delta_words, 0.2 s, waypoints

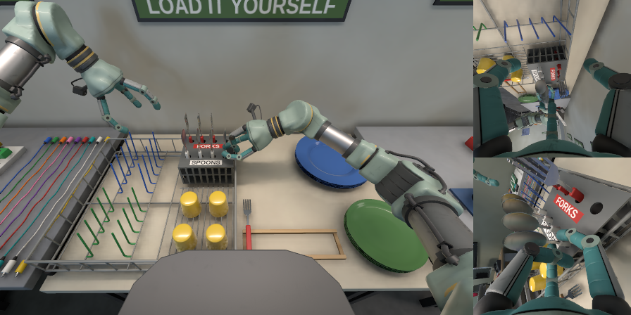R -35 424 451, -88 47 0, 47 88 -2, 24, tips 0 26 110, 15 8 146, -15 8 146. L -278 320 487, 42 90 8, -42 11 90, 109, tips 0 63 146, 54 -31 147, -54 -31 147. Base. Head 0 46. Camera 1330, 0 72 69, 100 0 0

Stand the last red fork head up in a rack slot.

R right 45 up 10 near 23 tipnear 16 cw 12 close 1t500500500i501500500m499500500 L right 0 tipaway 0 open 1t500500500i500500500m500500500 B500500500
